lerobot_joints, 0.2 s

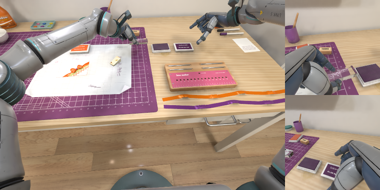R joints 140 24 -3 66 55 -59 -13, 682 -269 866, -1 64 -77, 100 3 1, 65, tips 15 -10 122, 15 104 118, 6 36 87, -9 31 79, -18 32 70. L joints 106 26 74 69 85 43 -125, 725 -6 815, 7 -60 -79, -99 -11 0, 4, tips 16 -29 122, 16 -64 122, 7 -32 69, -8 -29 64, -17 -31 57. Torso joints 545. Camera 123 -4 1192, 59 -3 -81, -6 -100 0
{"right_j1.pos": 140.4, "right_j2.pos": 24.0, "right_j3.pos": -2.8, "right_j4.pos": 66.3, "right_j5.pos": 54.6, "right_j6.pos": -59.4, "right_j7.pos": -13.4, "right_grip.pos": 70, "right_thumb_x.pos": 14.7, "right_thumb_y.pos": -10.2, "right_thumb_z.pos": 122.0, "right_index_x.pos": 15.3, "right_index_y.pos": 103.5, "right_index_z.pos": 118.4, "right_middle_x.pos": 5.8, "right_middle_y.pos": 36.3, "right_middle_z.pos": 86.8, "right_ring_x.pos": -8.9, "right_ring_y.pos": 31.3, "right_ring_z.pos": 78.6, "right_little_x.pos": -18.2, "right_little_y.pos": 31.9, "right_little_z.pos": 70.3, "left_j1.pos": 106.5, "left_j2.pos": 25.9, "left_j3.pos": 73.7, "left_j4.pos": 69.4, "left_j5.pos": 84.8, "left_j6.pos": 43.3, "left_j7.pos": -125.2, "left_grip.pos": 4, "left_thumb_x.pos": 16.2, "left_thumb_y.pos": -29.3, "left_thumb_z.pos": 121.6, "left_index_x.pos": 15.5, "left_index_y.pos": -64.4, "left_index_z.pos": 122.5, "left_middle_x.pos": 6.6, "left_middle_y.pos": -32.3, "left_middle_z.pos": 69.5, "left_ring_x.pos": -7.7, "left_ring_y.pos": -29.0, "left_ring_z.pos": 64.2, "left_little_x.pos": -17.0, "left_little_y.pos": -31.2, "left_little_z.pos": 56.5, "t1.pos": 545.3}

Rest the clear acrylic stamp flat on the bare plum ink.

{"right_j1.pos": 140.5, "right_j2.pos": 24.1, "right_j3.pos": -2.8, "right_j4.pos": 66.3, "right_j5.pos": 54.6, "right_j6.pos": -59.5, "right_j7.pos": -13.5, "right_grip.pos": 70, "right_thumb_x.pos": 14.9, "right_thumb_y.pos": -10.3, "right_thumb_z.pos": 121.7, "right_index_x.pos": 15.4, "right_index_y.pos": 103.2, "right_index_z.pos": 118.5, "right_middle_x.pos": 5.8, "right_middle_y.pos": 36.0, "right_middle_z.pos": 86.0, "right_ring_x.pos": -8.9, "right_ring_y.pos": 31.2, "right_ring_z.pos": 77.7, "right_little_x.pos": -17.9, "right_little_y.pos": 32.3, "right_little_z.pos": 70.3, "left_j1.pos": 104.5, "left_j2.pos": 25.1, "left_j3.pos": 76.2, "left_j4.pos": 66.8, "left_j5.pos": 89.1, "left_j6.pos": 44.0, "left_j7.pos": -133.9, "left_grip.pos": 0, "left_thumb_x.pos": 17.1, "left_thumb_y.pos": -40.7, "left_thumb_z.pos": 117.9, "left_index_x.pos": 16.5, "left_index_y.pos": -54.6, "left_index_z.pos": 120.4, "left_middle_x.pos": 6.6, "left_middle_y.pos": -32.3, "left_middle_z.pos": 69.3, "left_ring_x.pos": -7.9, "left_ring_y.pos": -29.3, "left_ring_z.pos": 63.1, "left_little_x.pos": -16.5, "left_little_y.pos": -31.2, "left_little_z.pos": 57.2, "t1.pos": 545.4}
